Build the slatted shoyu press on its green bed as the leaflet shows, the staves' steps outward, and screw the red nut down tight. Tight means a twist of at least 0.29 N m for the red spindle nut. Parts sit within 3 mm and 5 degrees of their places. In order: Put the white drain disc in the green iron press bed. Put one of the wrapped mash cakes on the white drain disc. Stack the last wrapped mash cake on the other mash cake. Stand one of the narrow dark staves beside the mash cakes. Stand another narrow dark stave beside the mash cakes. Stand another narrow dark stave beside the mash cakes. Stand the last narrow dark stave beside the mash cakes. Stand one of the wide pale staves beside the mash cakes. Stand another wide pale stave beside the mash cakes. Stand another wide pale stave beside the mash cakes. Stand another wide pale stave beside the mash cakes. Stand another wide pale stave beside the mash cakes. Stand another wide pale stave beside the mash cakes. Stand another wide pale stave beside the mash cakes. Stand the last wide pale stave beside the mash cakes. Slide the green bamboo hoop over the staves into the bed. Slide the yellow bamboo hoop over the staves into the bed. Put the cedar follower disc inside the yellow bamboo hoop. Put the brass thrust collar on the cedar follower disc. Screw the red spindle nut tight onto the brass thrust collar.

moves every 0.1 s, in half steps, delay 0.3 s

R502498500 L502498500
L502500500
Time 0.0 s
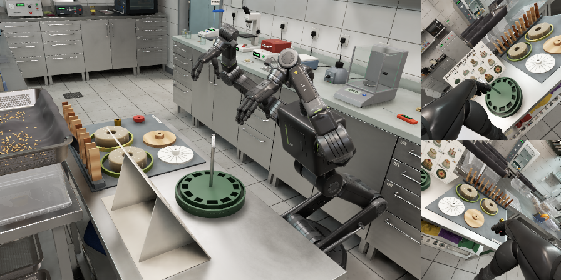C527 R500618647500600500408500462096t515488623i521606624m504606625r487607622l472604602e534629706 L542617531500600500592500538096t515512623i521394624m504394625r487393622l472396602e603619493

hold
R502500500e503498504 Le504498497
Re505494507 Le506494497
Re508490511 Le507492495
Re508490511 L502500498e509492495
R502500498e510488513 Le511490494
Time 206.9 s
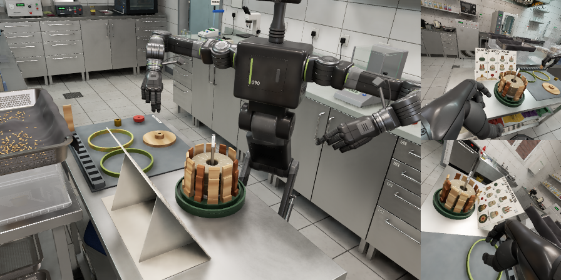C527 R450628571500600494498494400022t515528625i524565625m506565625r490540566l478539559e445583675 L593613484460571558582500557043t515493624i515414625m506456574r490460566l478461559e676591531

R408508539497566496500e510492513
R408512539498566498500
R410508539498566498500
R410508539498566498500
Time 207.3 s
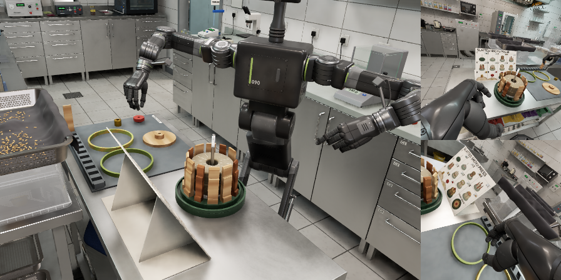C527 R431629578500600493453494412022t515528625i524565625m506565625r490540566l478539559e449580682 L593612484460571558582500557043t515493624i515414625m506456574r490460566l478461559e676590531

R408508539497566496500
R408510539498566498500
R410510539496566499500
R410508537496566501500
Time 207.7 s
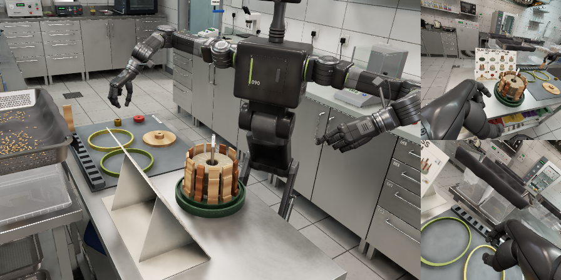C527 R413632586499600491419494442022t515528625i524565625m506565625r490540566l478539559e449580682 L593613484460571558582500557043t515493624i515414625m506456574r490460566l478461559e676590531

R410508537496566501500
R410508537496566501500
R410510539496568501500
R412510538498566500500
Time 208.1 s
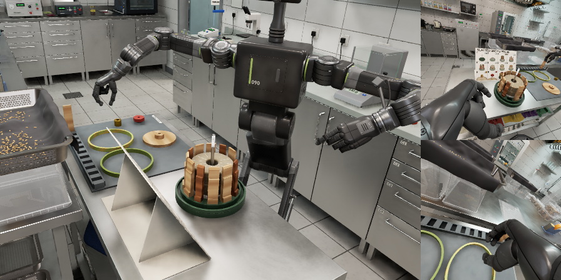C527 R394634594496599489401495485022t515528625i524565625m506565625r490540566l478539559e446582678 L593613484460571558582500557043t515493624i515414625m506456574r490460566l478461559e676590531

R410508537498566502500
R410506537496566503500
R412508536496566503500
R418508534497562505500
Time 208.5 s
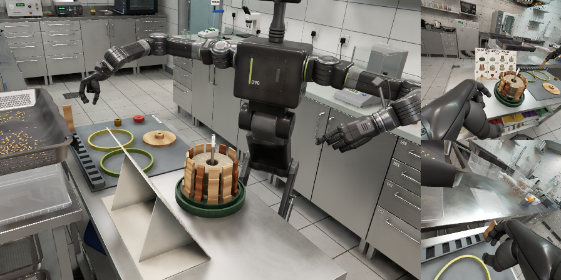C527 R375636601492599489405495531022t515528625i524565625m506565625r490540566l478539559e442588669 L593613484460571558582500557043t515493624i515414625m506456574r490460566l478461559e676590531

R421508531499560504500
R439522525499548504500
R460544516500534502500
R479550507500518502500
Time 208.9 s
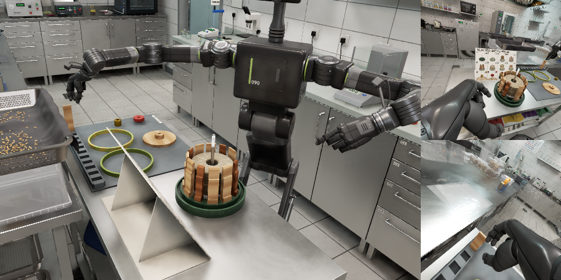C527 R359637608487599491425496566022t515528625i524565625m506565625r490540566l478539559e437595653 L593613484460571558582500557043t515493624i515414625m506456574r490460566l478461559e676590531

R492544501
R500526500
R502510500
R502500500
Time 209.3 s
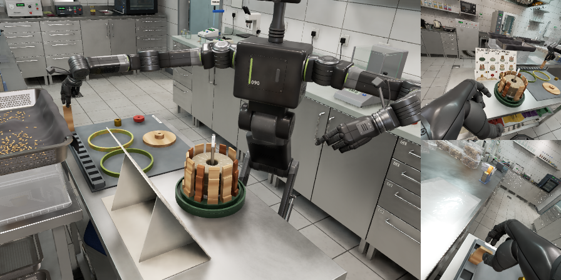C527 R347645613483598495449496586022t515528625i524565625m506565625r490540566l478539559e436599636 L592613484460571558582500557043t515493624i515414625m506456574r490460566l478461559e676590531

hold
hold
hold
hold
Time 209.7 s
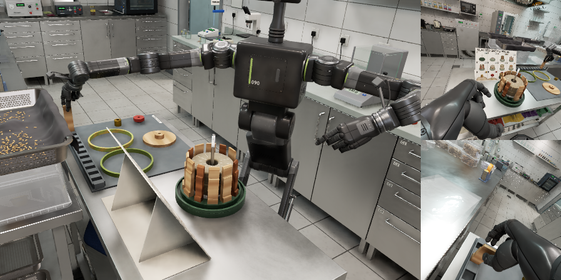C527 R347649613483598495449495586022t515528625i524565625m506565625r490540566l478539559e436601635 L592613484460571558582500557043t515493624i515414625m506456574r490460566l478461559e676590531

R504496499
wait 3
R502498500t500505499i500497500m500497500
Rt500506499i500496500m500496500
Rt500505500i500496500m500496500
Rt500503500i500496500m500496500
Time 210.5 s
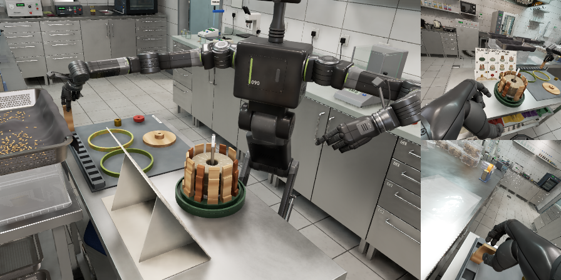C527 R347649613483598495449495586022t515528625i524565625m506565625r490540566l478539559e436601635 L592613484460571558582500557043t515493624i515414625m506456574r490460566l478461559e676590531

Rt500503500i500496500m500496500
Rt500504500i499496500m500496500
Ri499495500m500496500
Rt500499500i500495500m500495500
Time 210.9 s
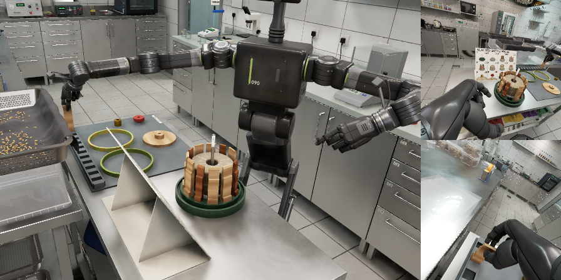C527 R347649612483598495449495586011t515534624i524560625m506560625r490540566l478539559e436601635 L592613484460571558582500557043t515493624i515414625m506456574r490460566l478461559e676590531

R502492502t500505498i500498499m500498499
R502478502t501514495i499496498m500496497r500500497l501500498
R506458499500496500500t502523492i498494497m499494496e496478517
R523430489500486500500t503521492i498492497m499492496r500500497l501500497
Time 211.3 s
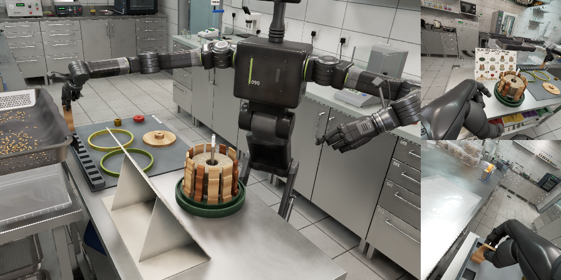C527 R347649612483598495449495586007t515534625i524556626m506556626r490540566l478539559e436601635 L593613484460571558582500557043t515493624i515414625m506456574r490460566l478461559e676590531

R544412480500474498500i498490496m499490495r500500497
R568416468497458496500r500500497l500500498
R587428458497444496500r500500497l500500498
R598434452499436494500r500500497l500500498
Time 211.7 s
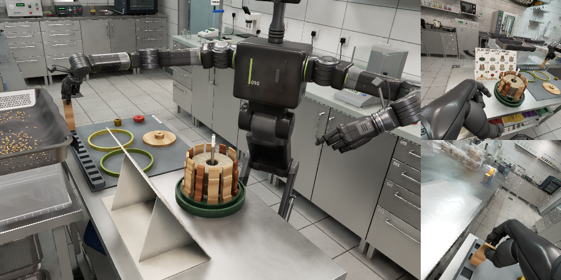C527 R350639611483598494444495583004t515538624i524557625m506557625r490540563l479540557e436597639 L592613484460571558582500557043t515493624i515414625m506456574r490460566l478461559e676591531

R604434447501434494500
R605432445501432494500m500491496r500501497l500501498
R604434445499432494500
R603434443499432492500
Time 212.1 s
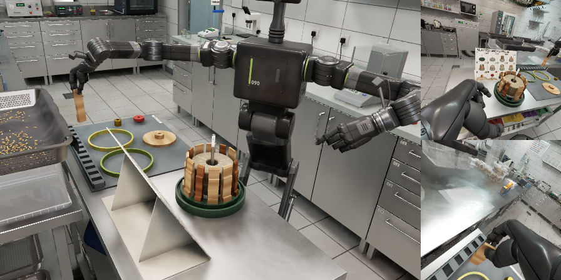C527 R367625603489599488417497556004t515538624i524557625m506557625r490540559l479540554e438592657 L593612484460571558582500557043t515493624i515414625m506456574r490460566l478461559e676591531

R603436443501432492500t502519493r499501499l500501499
R603444443503432494500
R603450443503432495500
R605462441503432495500r500502499
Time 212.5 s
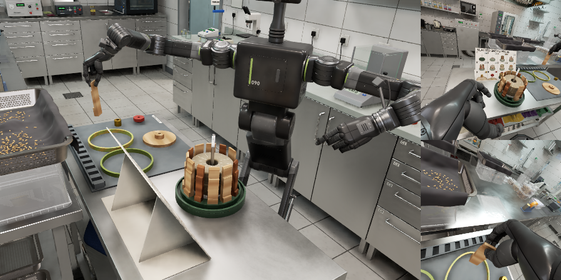C527 R389612592499599486401501513004t515538624i524557625m506557625r490541557l479541552e441587666 L593613484460571558582500557043t515493624i515414625m506456574r490460566l478461559e676591531

R605468439503432495500
R605480439503432495500
R605486441503432495500
R605492441503432495500e487504465
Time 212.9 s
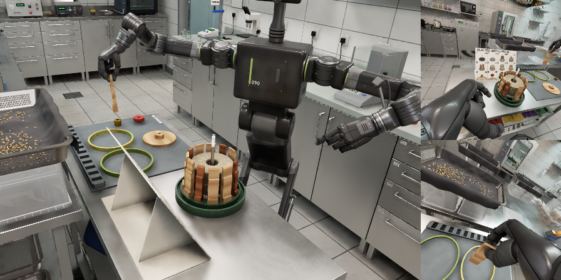C527 R410603581507599491406503467004t515538624i524557625m506557625r490542556l478541551e440587666 L593613484460571558582500557043t515493624i515414625m506456574r490460566l478461559e676591531

R605496441504432497500e486502456
R605498441504432497500e484504446
R605500441506432499500e484506431
R605498441504434499500
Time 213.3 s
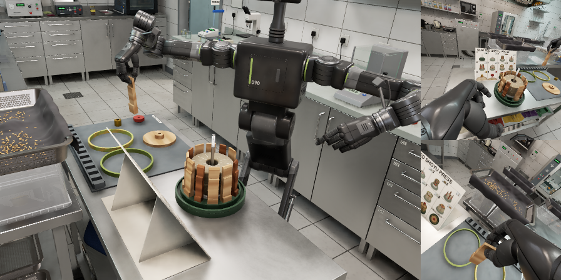C527 R431601570511599498431507428004t515538624i524557625m506557625r490543556l478541551e438588660 L593612484460571558582500557043t515493624i515414625m506456574r490460566l478461559e676590531

R607496441504434499500
R605498443504434499500
R605498445504434501500
R605500445505434503500
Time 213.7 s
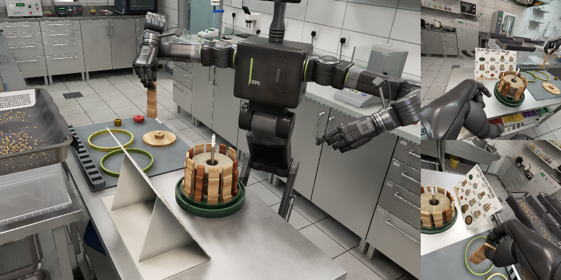C527 R453601559510599507471510405004t515538624i524557625m506557625r490543556l478541551e436589647 L593613484460571558582500557043t515493624i515414625m506456574r490460566l478461559e676590531

R605498445505434503500
R605498445502434502500e521500390
R608498447502434502500e529494391
R608498449503434504500
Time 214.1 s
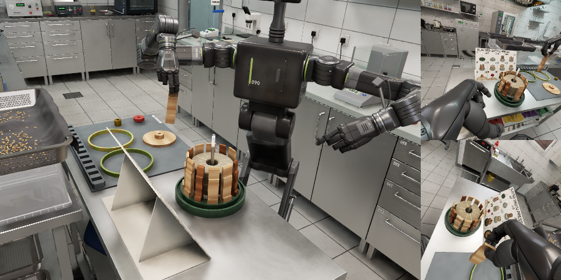C527 R474601548503599514516514402004t515538624i524557625m506557625r490543556l478541551e436591626 L593613484460571558582500557043t515493624i515414625m506456574r490460566l478461559e676590531

R608496449501434504500
R604498449501434504500
R604498449501436504500
R606498449499434504500
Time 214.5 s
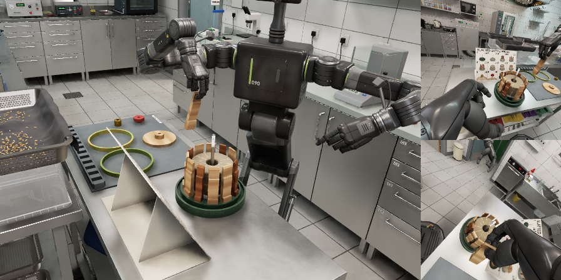C527 R496601537493599516558517421004t515538624i524557625m506557625r490543556l478541551e442590603 L593613483460571558582500557043t515493624i515414625m506456574r490460566l478461559e676591531

R604498451499434504500
R606498451497434505500e595476410
R602502452497436505500e591462427 Le500500500
R591528455497442505500e583478442
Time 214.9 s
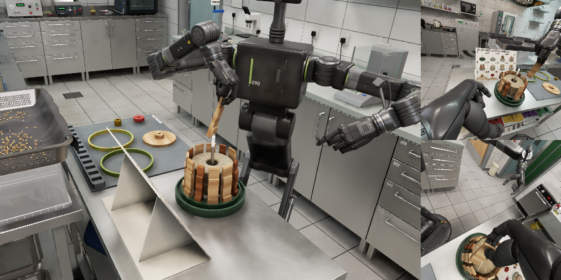C527 R517601527484598511587519455004t515538624i524557625m506557625r490543556l478541551e456588582 L593613483460570558582500557043t515493624i515414625m506456574r490460566l478461559e676591531

R570560464496452503500e565510459
R536598481498470500500
R503616495
R488624504
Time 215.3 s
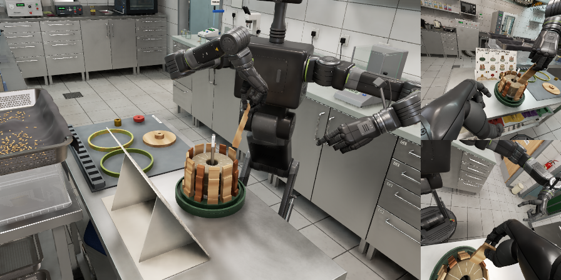C527 R537605517478597501597522495004t515538624i524557625m506557625r490543556l478541551e475583567 L593613483460570558582500557043t515493624i515414625m506456574r490460566l478461559e676590531

R488616504
R492584503
R496554503
R498524502
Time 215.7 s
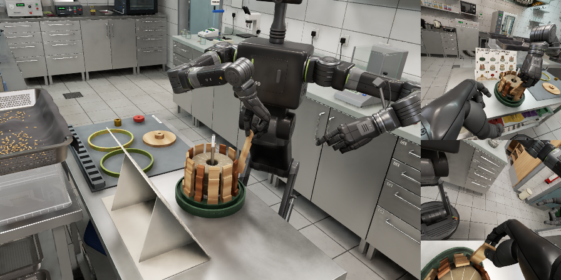C527 R539628515478597499597522504004t515538624i524557625m506557625r490543556l478541551e477595566 L593613483460570558582500557043t515493624i515414625m506456574r490460566l478461559e676591531

hold
hold
hold
hold
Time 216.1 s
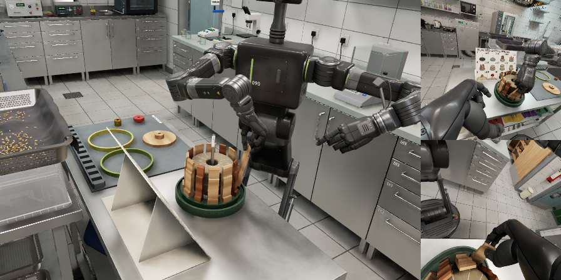C527 R538639515478597499597522503004t515538624i524557625m506557625r490543556l478541551e476603567 L593613483460570558582500557043t515493624i515414625m506456574r490460566l478461559e676591531

hold
R497496505
R495498505
hold
R498498502
hold
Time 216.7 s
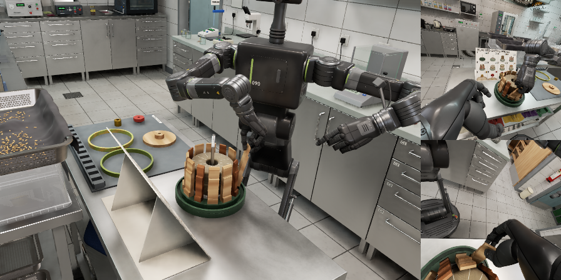C527 R538638515478598499597522503004t515538624i524557625m506557625r490543556l478541551e476603568 L593613483460570558582500557043t515493624i515414625m506456574r490460566l478461559e676591531

hold
R500504502498500502500
R500510500
R500512502500502502500
R501508504
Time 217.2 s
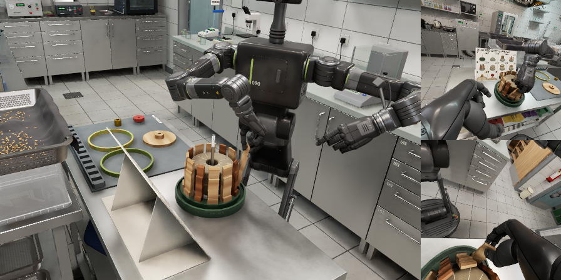C527 R538638515478598499597522503004t515538624i524557625m506557625r490543556l478541551e475603568 L593613483460570558582500557043t515493624i515414625m506456574r490460566l478461559e676591531

R503504508e500496500
R505500509
R501498508501500496500
R494498503505500491500
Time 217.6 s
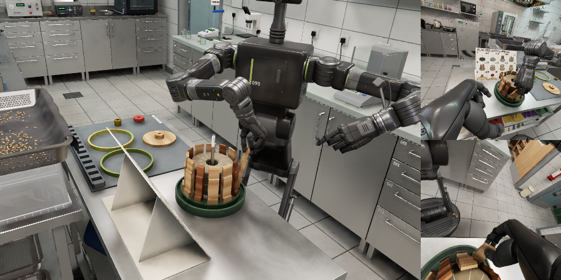C527 R538641514477597499597523502004t515538624i524557625m506557625r490543556l478541551e476604568 L593613483460570558582500557043t515493624i515414625m506456574r490460566l478461559e676591531

R483496494508500487500
R476496487514500482500
R469498482515500478500
R469500482515500478500
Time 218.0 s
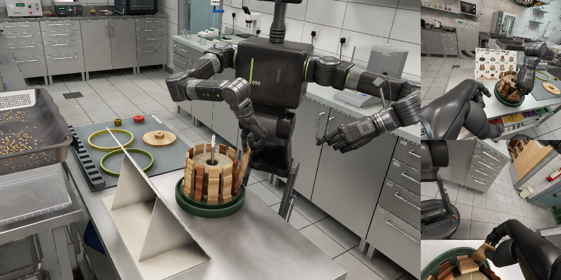C527 R538641515479598500598521503004t515538624i524557625m506557625r490543556l478541551e475604568 L593613483460570558582500557043t515493624i515414625m506456574r490460566l478461559e676590531

R470502484513500480500
R474504487512500482500
R481508491508500487500
R487510494505500491500
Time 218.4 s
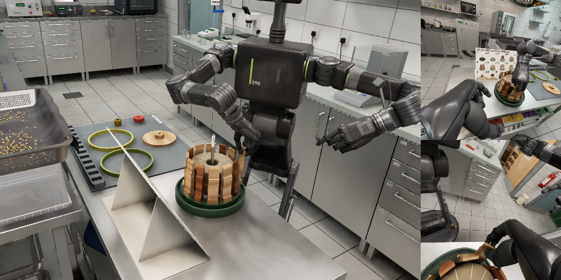C527 R533641512493599510600507504004t515538624i524557625m506557625r490543556l478541551e476606568 L593613483460570558582500557043t515493624i515414625m506456574r490460566l478461559e676590531

R492510497
R496512499
R498512500
R498508500
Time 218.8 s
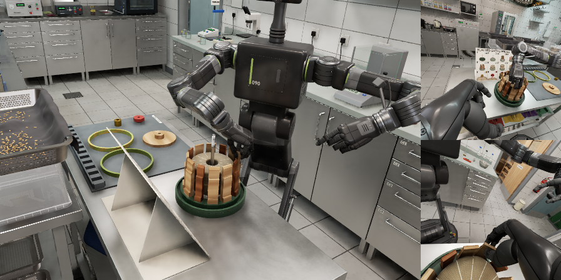C527 R530643509503598517600497504004t515538624i524557625m506557625r490543556l478541551e478608568 L593613483460570558582500557043t515493624i515414625m506456574r490460566l478461559e676590531

hold
R498502502
hold
hold
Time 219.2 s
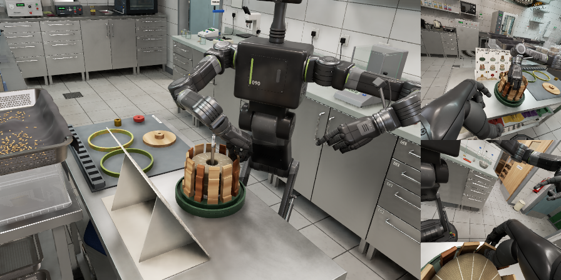C527 R529645509503598517600496504004t515538624i524557625m506557625r490543556l478541551e479609567 L593613483460570558582500557043t515493624i515414625m506456574r490460566l478461559e676590531

R498500502t502514495i498492497m499492496
R498498502t501505499i499497499m500497499
Rt500499500i500501500m500501500
R499494504t500499500m500502500
R499484504t500499500i500502500m500502500
R498468500t500498500i500502500m500502500
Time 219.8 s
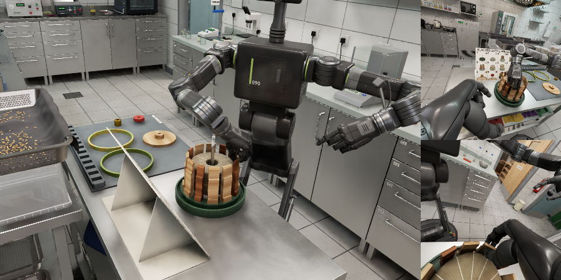C527 R529645508503598517600496504005t515537624i523557625m506557625r490543556l478541551e479609567 L593613483460570558582500557043t515493624i515414625m506456574r490460566l478461559e676591531

R488442484502508500500t500494500i500506500m500505500r500499501l500499501
R475420465504518499500t500493500i500506500m500506500r500499502l500499504
R451416450506534499500r500498506l500499503
R430428445508548501500r500499504l501498503
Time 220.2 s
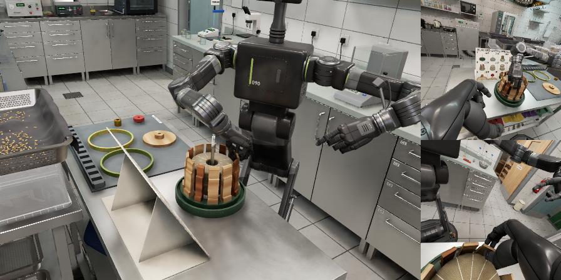C527 R529643508503598517600496504009t515535624i523559625m506560625r490543556l478541551e479608567 L593613483460570558582500557043t515493624i515414625m506456574r490460566l478461559e676591531

R409452456512558498500r500497504l501498503e482454504
R402476475512560498500r500498503l501499503
R394500494512562496500r500499503
R394516509509562495500l500500502
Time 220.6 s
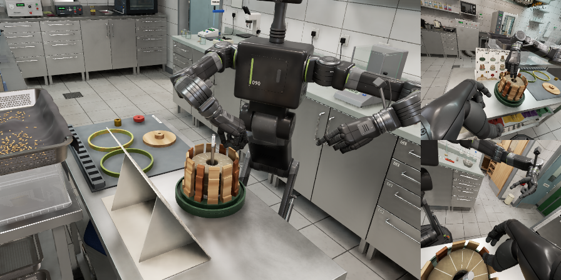C527 R521628499507598521598496483022t515529624i523565625m506565625r490541561l478540555e480597564 L593613483460570558582500557043t515493624i515414625m506456574r490460566l478461559e676590531

R394528519509562495500
R394532523509562493500r500501501
R400530524507558493500r500501501e433524572
R408528521505554493500r500501501l501501501
